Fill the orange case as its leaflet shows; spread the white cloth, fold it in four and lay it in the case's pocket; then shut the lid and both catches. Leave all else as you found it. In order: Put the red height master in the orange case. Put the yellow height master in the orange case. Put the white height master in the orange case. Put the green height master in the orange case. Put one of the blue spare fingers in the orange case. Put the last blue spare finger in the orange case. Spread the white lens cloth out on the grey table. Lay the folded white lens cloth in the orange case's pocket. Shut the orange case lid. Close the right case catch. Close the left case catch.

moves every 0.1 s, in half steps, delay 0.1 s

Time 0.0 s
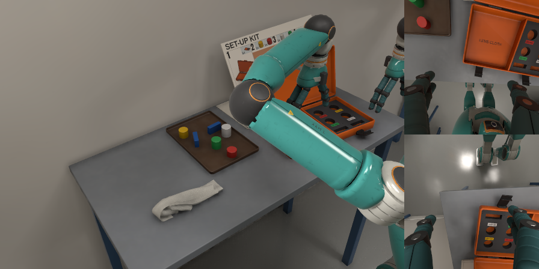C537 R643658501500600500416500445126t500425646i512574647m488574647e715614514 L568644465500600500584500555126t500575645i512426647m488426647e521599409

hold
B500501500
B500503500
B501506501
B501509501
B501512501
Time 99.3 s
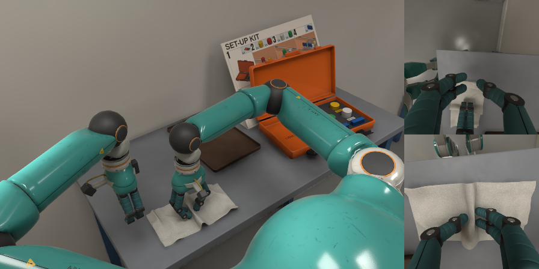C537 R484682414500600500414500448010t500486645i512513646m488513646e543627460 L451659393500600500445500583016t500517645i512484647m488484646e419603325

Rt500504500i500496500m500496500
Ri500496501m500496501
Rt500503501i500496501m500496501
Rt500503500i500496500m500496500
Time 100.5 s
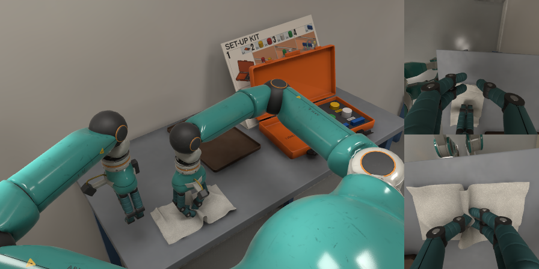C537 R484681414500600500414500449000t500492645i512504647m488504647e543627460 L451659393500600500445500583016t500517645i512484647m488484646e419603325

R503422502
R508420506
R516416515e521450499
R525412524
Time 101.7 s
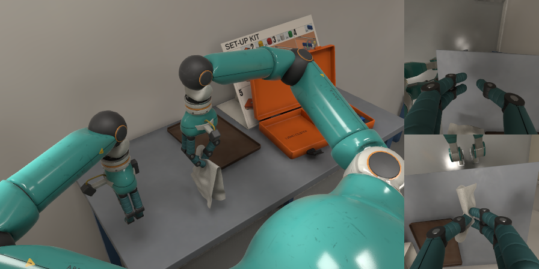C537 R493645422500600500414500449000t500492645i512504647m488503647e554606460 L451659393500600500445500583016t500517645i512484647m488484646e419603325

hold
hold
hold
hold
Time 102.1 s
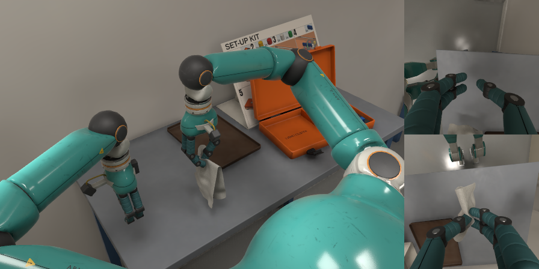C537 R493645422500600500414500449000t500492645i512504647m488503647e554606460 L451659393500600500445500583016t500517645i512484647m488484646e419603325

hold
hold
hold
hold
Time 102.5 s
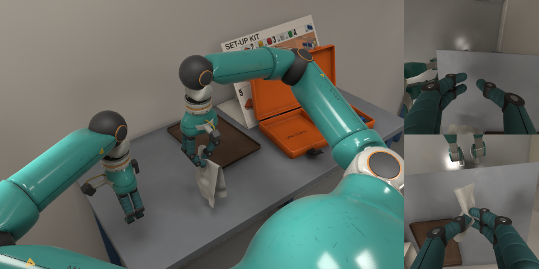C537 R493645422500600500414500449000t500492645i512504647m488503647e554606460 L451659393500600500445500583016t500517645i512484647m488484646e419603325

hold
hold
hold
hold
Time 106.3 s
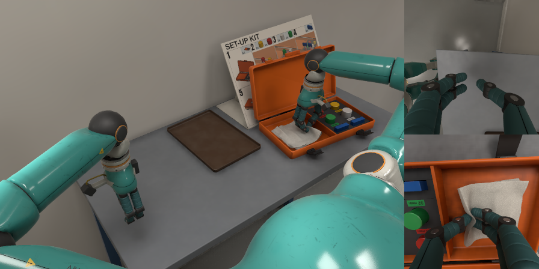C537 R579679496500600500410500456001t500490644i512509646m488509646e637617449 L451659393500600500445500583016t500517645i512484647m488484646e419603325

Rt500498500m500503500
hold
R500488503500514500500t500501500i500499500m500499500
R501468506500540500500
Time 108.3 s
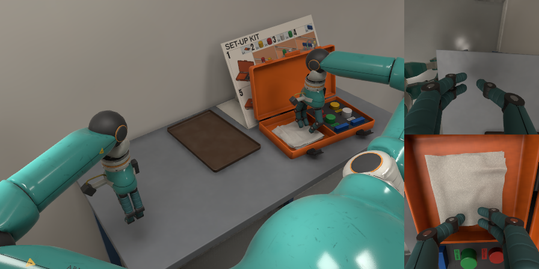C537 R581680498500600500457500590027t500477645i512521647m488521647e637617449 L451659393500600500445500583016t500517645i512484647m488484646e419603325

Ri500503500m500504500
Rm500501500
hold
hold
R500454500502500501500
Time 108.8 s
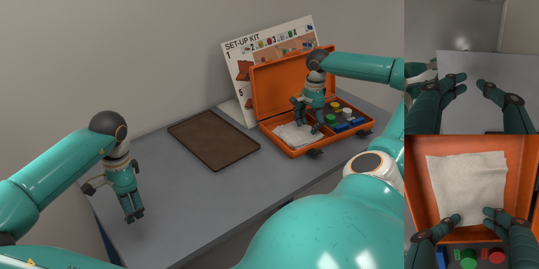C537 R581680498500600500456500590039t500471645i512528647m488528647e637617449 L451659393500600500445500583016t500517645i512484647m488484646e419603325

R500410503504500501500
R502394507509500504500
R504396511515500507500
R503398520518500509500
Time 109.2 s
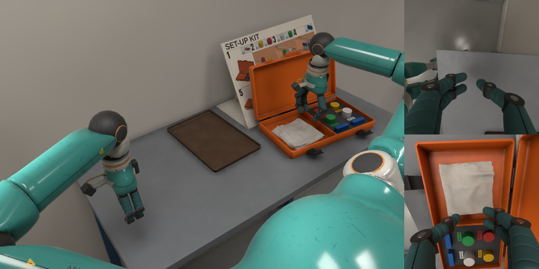C537 R581664499498600504456496590039t500471645i512528647m488528647e638615448 L451659393500600500445500583016t500517645i512484647m488484646e419603325

R498400529518500509500
R494404538518500509500
R491410548518500509500
R486416557518500509500
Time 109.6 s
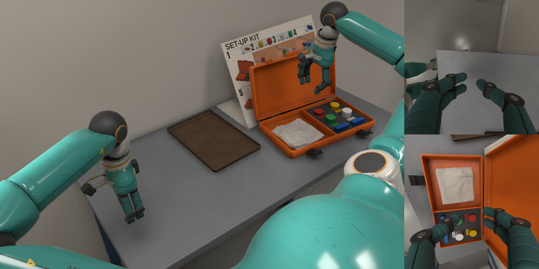C537 R580642505491598518457480588040t500471645i512528647m488528647e636614449 L451659393500600500445500583016t500517645i512484647m488484646e419603325

R481422564520500507500
R472436572518500506500e440498539
R465450582515500507500e426492541
R459464590514502505500e418490538
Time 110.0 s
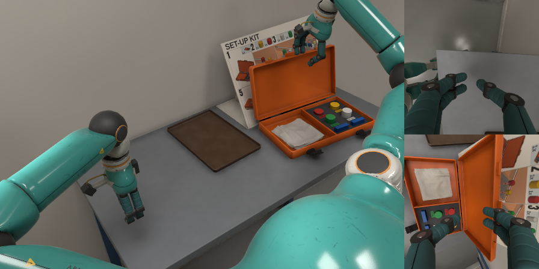C537 R576625520485594530459466585040t500471645i512528647m488528647e624615458 L451659393500600500445500583016t500517645i512484647m488484646e419603325

R459480587512502504500
R473490555509500502500
R491498518
hold
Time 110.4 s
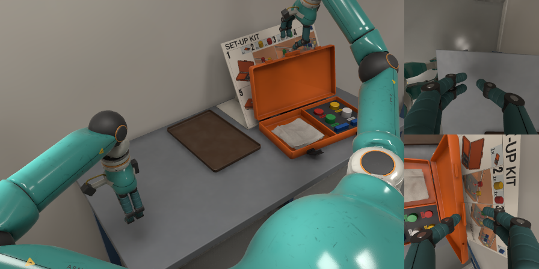C537 R568619536482591536460459582040t500471645i512528647m488528647e608613465 L450659393500600500445500583016t500517645i512484647m488484646e419603325

hold
hold
hold
R499500502
hold
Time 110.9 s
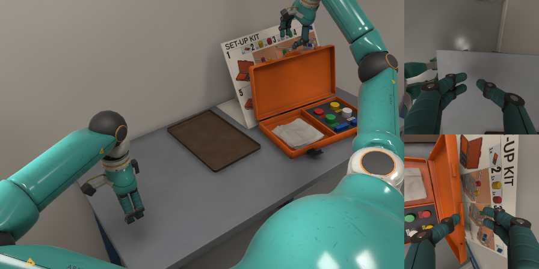C537 R568619537482591538461458582040t500471645i512528647m488528647e609613465 L451659393500600500445500583016t500517645i512484647m488484646e419603325

hold
hold
R505528494
R508556486
R509564485
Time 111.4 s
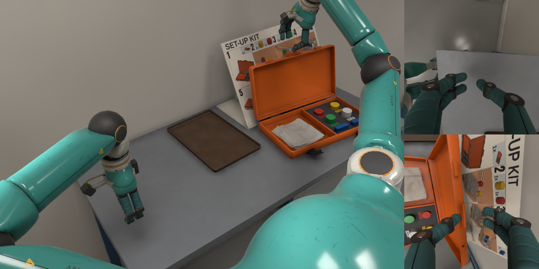C537 R569625535482591538461458582040t500471645i512528647m488528647e614616464 L450659393500600500445500583016t500517645i512484647m488484646e419603325

R508554483
R513528470
R521502453t500497500i500503500m500502500
R527492445m500502500
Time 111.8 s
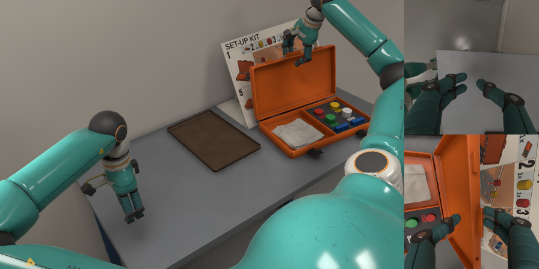C537 R571632530482591538461458582040t500471645i512529647m488529647e622618460 L451659393500600500445500583016t500517645i512484647m488484646e419603325

R528492444496500499500t500496500i500504500m500504500
R529494442t500496500i500504500m500505500
R531496440t500496500i500504500m500505500
R531502436500500500500t500496500i500504500m500504500
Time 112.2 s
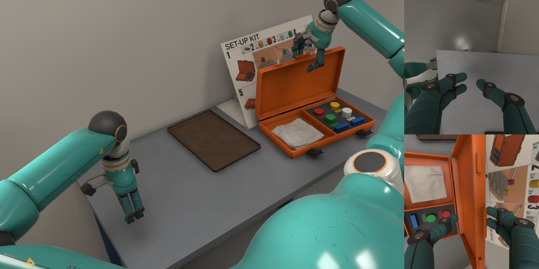C537 R577631517482591537461459582050t500466645i512534647m488534647e633615452 L451659393500600500445500583016t500517645i512484647m488484646e419603325

R531510433t500495500i500503500m500503500e554484436
R531520436t500495500i500504500m500503500
R531530440t500496500m500503500
R528546444499500502500t500495500i500505500m500505500
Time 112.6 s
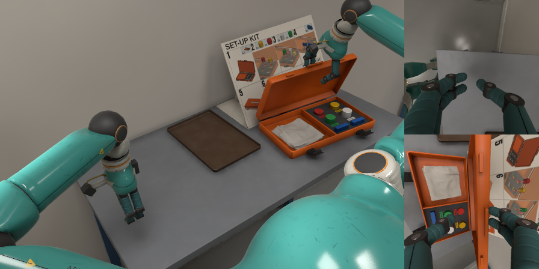C537 R584633503482591538461458582060t500461645i512538647m488538646e645611438 L451659393500600500445500583016t500517645i512484647m488484646e419603325

R525562448i500505500m500505500
R523566457500500500500t500495500i500505500m500505500e533500434
R520570460502500501500e528504441
R516574467t500495500i500504500m500504500e522504449
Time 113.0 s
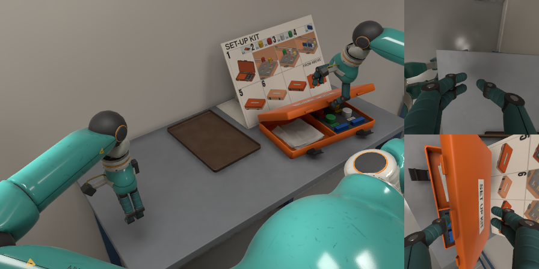C537 R590646492482590539461457581072t500455645i512544647m488544647e654609421 L451659393500600500445500583016t500517645i512484647m488484646e419603325

R511574476502500501500t500495500i500504500m500504500e513500460
R508572483502500501500t500494500i500505500m500505500e510502470
R506564489503500502500
R503552492503500502500
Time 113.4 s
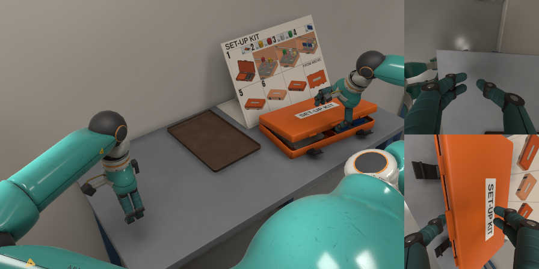C537 R592663487481589540462455581084t500446645i512548647m488548647e657609412 L451659393500600500445500583016t500517645i512484647m488484646e419603325

R502542494504500501500
R501534496t500502500
R502526497t500503500
R504514498
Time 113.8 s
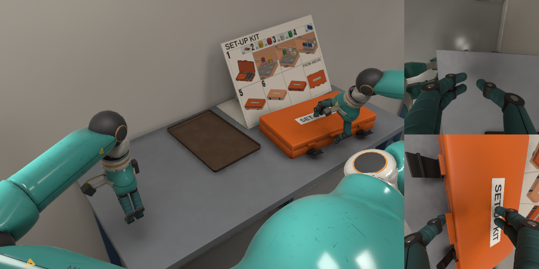C537 R593672485480588543462453579085t500447645i512550647m488549647e658609409 L451659393500600500445500583016t500517645i512484647m488484646e419603325

Rt500502500
hold
hold
R504498498498500499500t500497500i500503500m500503500
R510498497496502495500t500496500i500505500m500505500
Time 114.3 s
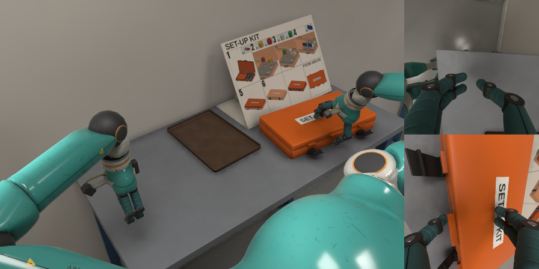C537 R593673485480588542462453580083t500449645i512550647m488550647e658609409 L451659393500600500445500583016t500517645i512484647m488484646e419603325

R514498498495502494500t500495500i500505500m500505500
R517500501495502494500t500497500
R523500503498502493500t500495500i500505500m500505500
R528500504498502493500t500498500i500502500m500503500
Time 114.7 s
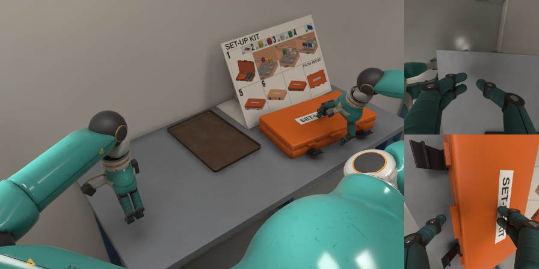C537 R597672485485591540461458582093t500444645i512555647m488555647e657608409 L451659393500600500445500583016t500517645i512484647m488484646e419603325

R531500506496502495500t500495500i500505500m500506500e502504497
R534500508496502495500t500497500i500503500m500503500
R537500508498502493500t500494500i500506500m500506500
R538500509498502493500t500497500i500503500m500502500
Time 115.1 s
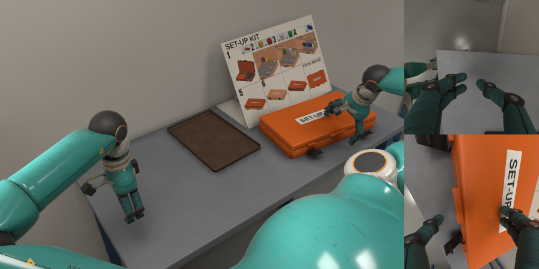C537 R604672486489592538460461583103t500439645i512559647m488560647e658608408 L451659393500600500445500583016t500517645i512484647m488484646e419603325

R540502513498502493500t500494500i500506500m500506500e507516498
R542502514498502493500t500498500i500503500m500503500e513532500
R541502516499500494500t500494500i500506500m500506500e510528500
R541502516499502494500t500497500i500503500m500502500e503514502
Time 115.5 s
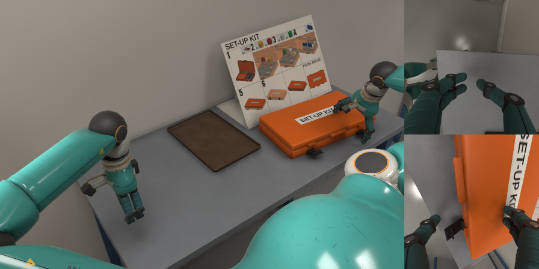C537 R613673489494593536459465584114t500434645i512565647m488566647e659611407 L451659393500600500445500583016t500517645i512484647m488484646e419603325

R534500518499502494500t500495500i500505500m500505500
R524500518499502494500m500503500
R507496523
R494488528
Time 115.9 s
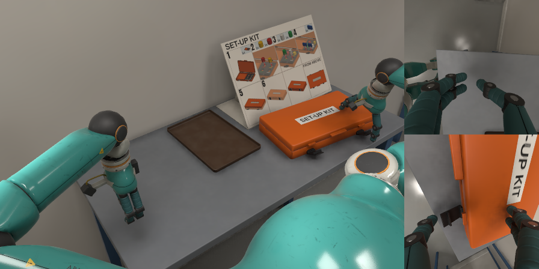C537 R620673493498593535459467585126t500428645i512571647m488571647e660613408 L451659393500600500445500583016t500517645i512484647m488484646e419603325

R488484529
R488484526
R486486525t500502501
R487488523
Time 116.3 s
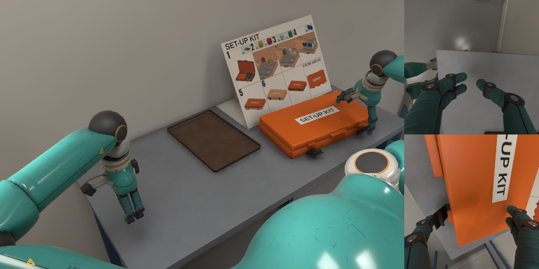C537 R617669499498593535459467585126t500427645i512571647m488571647e658612414 L451659393500600500445500583016t500517645i512484647m488484646e419603325

R493492512
hold
R500500500
hold
R496500495
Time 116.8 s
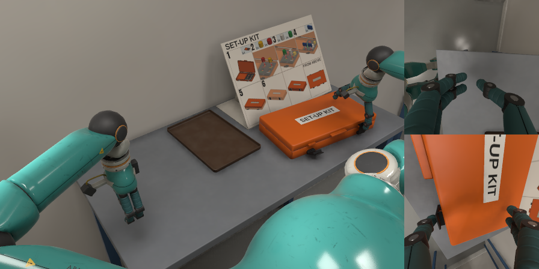C537 R616668501498593536459467585126t500428646i512571647m488571647e657612417 L451659393500600500445500583016t500517645i512484647m488484646e419603325

R476500466
R453498436e508500476
R438502430496498505500e508506483
R429506435496496509500
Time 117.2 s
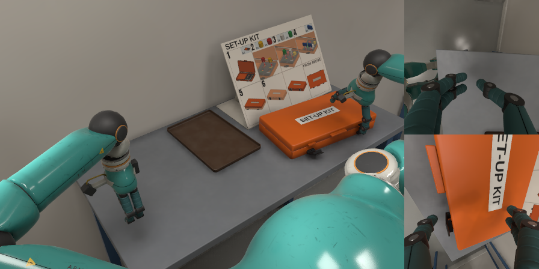C537 R611668494498593536459467585126t500428646i512571647m488571647e658612414 L451659393500600500445500583016t500517645i512484647m488484646e419603325

R425510440494496511500
R423510443493494512500
R422512448493494512500e495506524
R420512454496496509500e489506537
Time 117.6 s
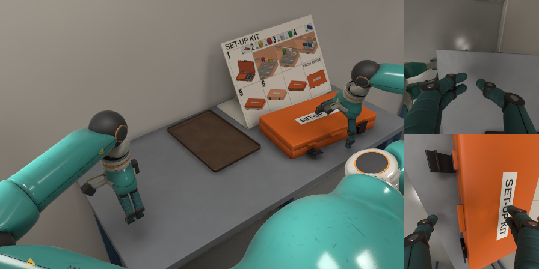C537 R592670479489594532459467585126t500428646i512571647m488571647e657612416 L451659393500600500445500583016t500517645i512484647m488484646e419603325

R421510465496498505500e479502554
R427508480
R449498504
R473486525
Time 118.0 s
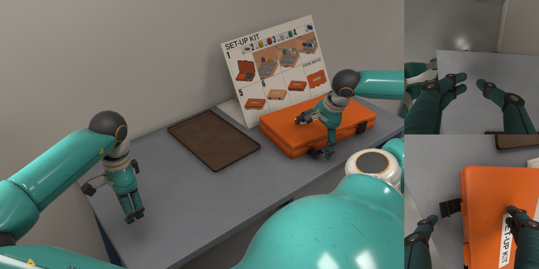C537 R576672473486594530459467585126t500428646i512571647m488571647e653612425 L451659393500600500445500583016t500517645i512484647m488484646e419603325

R483480535
R484482533t500501500
R490490520
hold
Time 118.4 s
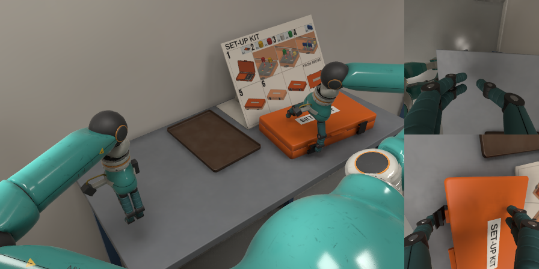C537 R572668479486594529459467585126t500428645i512571647m488571647e649613433 L451659393500600500445500583016t500517645i512484647m488484646e419603325

hold
hold
hold
hold
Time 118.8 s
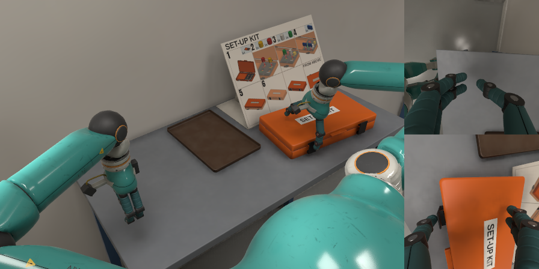C537 R571668480486594530459467585126t500428645i512571647m488571647e649613434 L451659393500600500445500583016t500517645i512484647m488484646e419603325

R506472489
R511442479
R511432479
R509430485
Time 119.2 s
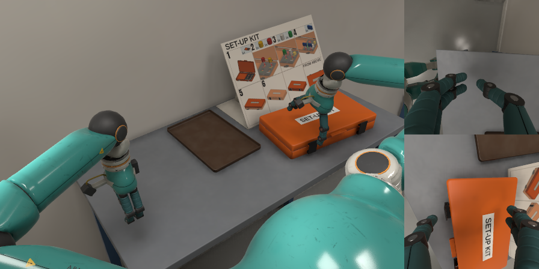C537 R573660477485594530459467585126t500428645i512571647m488571647e650613432 L451659393500600500445500583016t500517645i512484647m488484646e419603325

R506430489e496508512
R504434491
R502460494
R500488497
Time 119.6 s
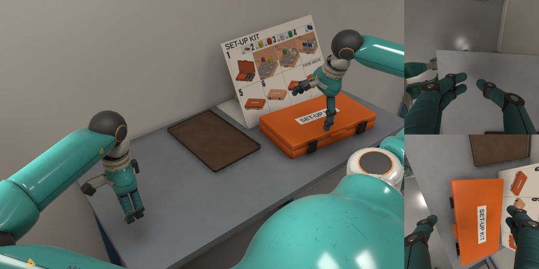C537 R574645474485594530459467585126t500428645i512571647m488571647e650614433 L451659393500600500445500583016t500517645i512484647m488484646e419603325

hold
hold
hold
hold
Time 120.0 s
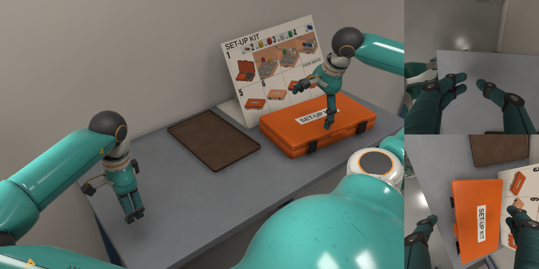C537 R574645474485594530459467585126t500428645i512571647m488571647e649613433 L451659393500600500445500583016t500517645i512484647m488484646e419603325

hold
hold
hold
hold
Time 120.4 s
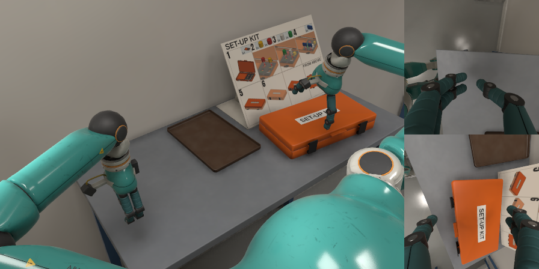C537 R574645474485594530459467585126t500428645i512571647m488571647e649613433 L451659393500600500445500583016t500517645i512484647m488484646e419603325

done
